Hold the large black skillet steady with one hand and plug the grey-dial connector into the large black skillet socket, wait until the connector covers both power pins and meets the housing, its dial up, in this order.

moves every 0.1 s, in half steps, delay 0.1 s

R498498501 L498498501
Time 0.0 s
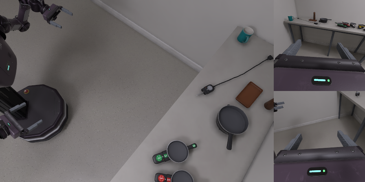C563 R391733337558537572573514434110e284748301 L407736491590514458457502410110e305786530

B501501499
B504502497
B508505494
B513507492
B517509489
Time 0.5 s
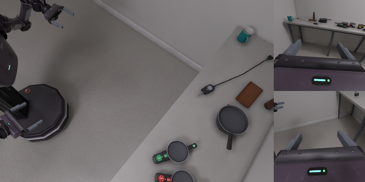C563 R392733337560536571572514432110e285748303 L411735491589514456456503410110e310786533

B521512486
B525514483
B528516481
B532518478
B536519476
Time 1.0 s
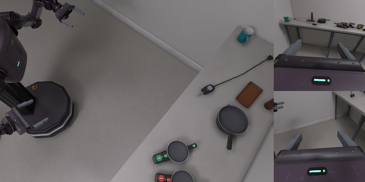C563 R400733341564537567567514428110e291748314 L429735493586514450450503414110e331786541

B539521474
B542523471
B545525469
L499500502 B548526468
B551527466
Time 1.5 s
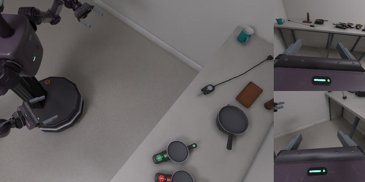C563 R413733345572537559559514420110e302748331 L459735493579514441440503420110e367786552

B554528464
B556530462
B558531461
B559531460
B561532459
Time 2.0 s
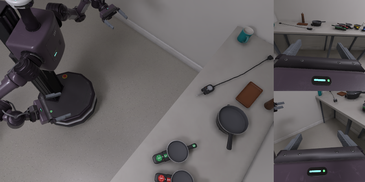C563 R431733349580537548546514412110e318748351 L499736488570514430429502430110e416786560

B563533458
B563533457
B563533457
B564534457
B565534457
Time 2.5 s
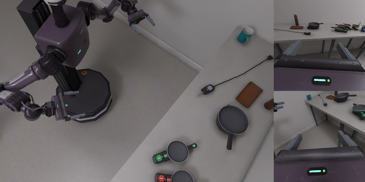C563 R450733349587537534531514406110e340748370 L541735475557514419418503443110e472786560

B564534457
R498500501 B564534457
B563533458
B563533458
B561532459
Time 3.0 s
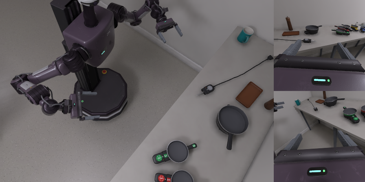C563 R471733346591537519515514402110e365748386 L581736456543514411410502457110e526786551

B559531460
B558531461
B556530462
B553528464
B550527466
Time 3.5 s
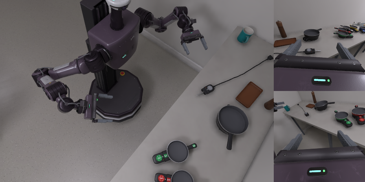C563 R488733341593537505500514401110e389748396 L613736432529514405404502471110e573786535

B548526468
B545524470
B542523471
B539521473
B536519476
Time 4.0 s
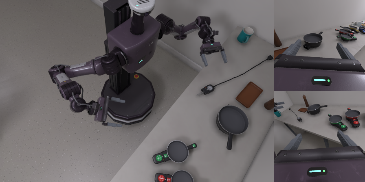C563 R501733335593537494488514402110e409748401 L635736411518514403402502483110e608786517

B532518479
B528516481
B524513483
B520511486
B516509489
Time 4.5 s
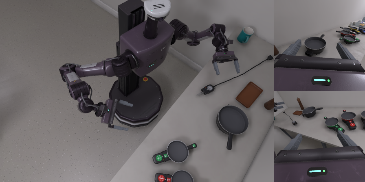C563 R508733331592537488481514403110e421748403 L648736397511514402401502490110e628786505

B512507492
B508505495
B504503497
hold
hold
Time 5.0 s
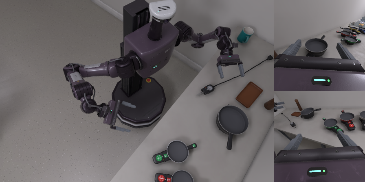C563 R510733330592537486480514403110e425748404 L651736393509514401400502492110e633786502

hold
hold
hold
hold
hold
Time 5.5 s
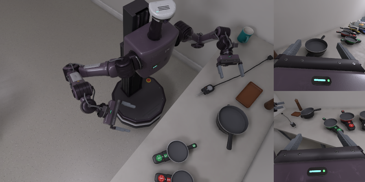C563 R510733330592537486480515403110e425748403 L651736393509514401400502491110e633786502

R523500500506504500500 L499504504502504499500
R549504497513508503493 L498510507505510497494
R575506493520514505500 L498516509509516496500
R593506492524518506489 L497520511511518495488e511476524
R603508491526518505500 L495524514513522494500e513462540
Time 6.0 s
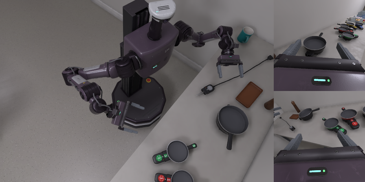C563 R525735327589542483470528409108e425746393 L650739395499520402400506502109e635783505

R607508490528520505486 L494528516515526494483e518452543
R607508490529522507500 L496530518514528492500e519454534
R608508492529520507496 L496530518514528492496e520450528
R608508492529520507500 L494530516516528492500e523446523
R607510490529520507495 L492530517517528493496e525444516
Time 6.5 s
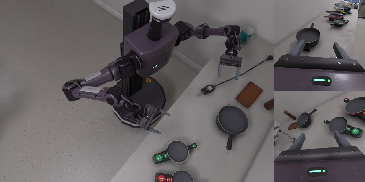C563 R556737324583552480452549427090e436735363 L649748399476535410405511529088e640769514

R607510490528520505500 L493528514515528494500e524436519
R607508490528522505495 L493528514514526492500e523420523
R606508493529522507500 L491528513514526492500
R606508493529520507496 L490528511515526494496
R607510490531520506500 L492526508515526494500
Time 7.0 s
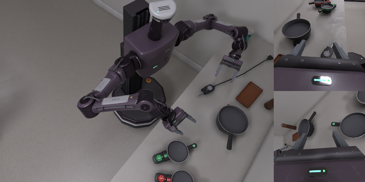C563 R586740321576563482437563454076e464723339 L647756402457550425417511555080e646749518

R605510491528520505495 L492526508513524493500
R605510491528522505500e619468475 L492526508513524493500
R603510491529522507496 L490526509513524493500
R601510492529520507500 L487528507515524494500
R599516492531520506496 L489528505513524494500
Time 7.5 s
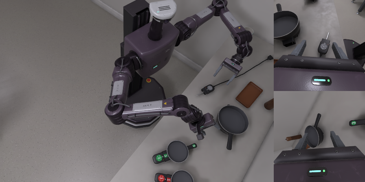C563 R616743318568572487427567486067e498715332 L646764403445562444433507574080e647715515

R597524493531520506500 L488526503513524493500
R590532495528520505500 L488522503513522493500
R569548496528520505500 L490518503511518495500
R545562498526520505500 L490516503509516496500
R525556500519514503500 L492512502507512496500
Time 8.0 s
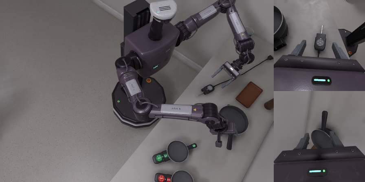C563 R638755316562578496424562519063e524717337 L644771404439570463450501586080e648700501

R510540499513508501500 L494508502503508497500
R500520500
R496504501500502500500
R496498501
hold
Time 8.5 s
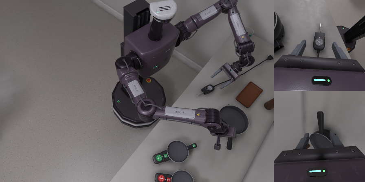C563 R640761316562579497424560525063e526720337 L643772404439572467453501588080e648698499

hold
hold
R494498502 L496496501
hold
hold
R496498499 L496498501
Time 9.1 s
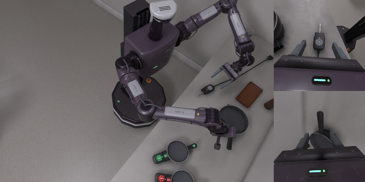C563 R639761316562579497424560525063e526720337 L643772404439572467453501588080e648698499

hold
hold
R509518502500500500497 L489512499502500499497
R521538503502500499494 L482528494502500499496
R528550503 L481536491
R530550503499502498492 L479538491
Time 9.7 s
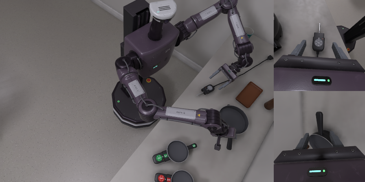C563 R643767316561579498424560526063e530723338 L641776403439572467453500588080e650699497

R528544505 L480536493
R525538508 L482532494
R521528509 L486526495
R519524508 L488522495
R514518507 L489520497500500500497
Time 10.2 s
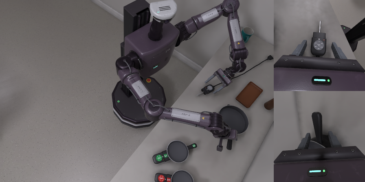C563 R651778317562579497425560526055e537728341 L637785401439572467453500588076e652702494

R510514508 L491516498
R505508505 L494508500
hold
hold
R496498499500500500460 L498498501500500500460
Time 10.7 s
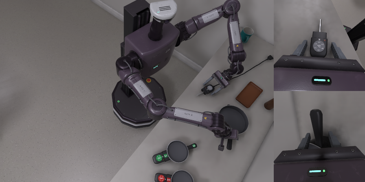C563 R654781318562578497425560526055e539729342 L636789401439572467453500588073e652703493

R496498501500500500460 L498498501500500500460
R496498501500500500460 L498498501500500500460
R496498501 L496498501499500498490
R496498501500500500460 L496498501499500498490
R496498501500500500466 L498500501500500500490
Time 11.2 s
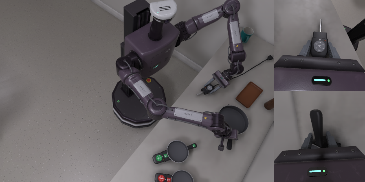C563 R654781318562579497425560526027e539729342 L636788401439572467453500588049e652702493

hold
hold
hold
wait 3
R498500501500498500500 L498476501
R498500501500496500500 L502454501500496500500
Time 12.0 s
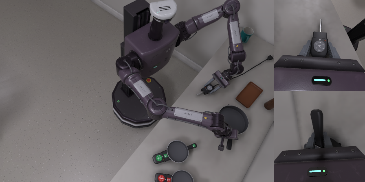C563 R654781318562579497424560526023e539728342 L636787401439572467453500588049e652702494

R498500501500496500500 L520454499500482500500
R500500500500494500500 L540468496500470500500
R502500499500494500500 L552480494500462500500e500530537
R502500499500494500500 L557490495500460500500
R500500500500494500500 L557496497500458500500
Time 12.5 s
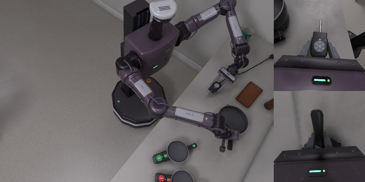C563 R654781318562579501423560522023e541728343 L647779399450572451430500571049e651707505

R500498500500494500500 L557496497499458498500
R500498500500494500500 L557494497499458498500
R501498502500494500500 L557496497502458499500
R501498502500494500500 L557496497500460500500
R499500502498494501500 L551496499499462498500
